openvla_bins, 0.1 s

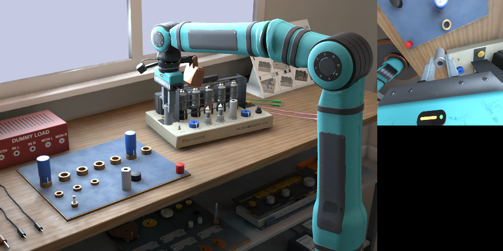R -63 -59 1621, -2 92 39, -48 -35 80, 26. Camera 762, 1 -92 -40

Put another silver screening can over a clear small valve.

141 121 138 128 128 128 0
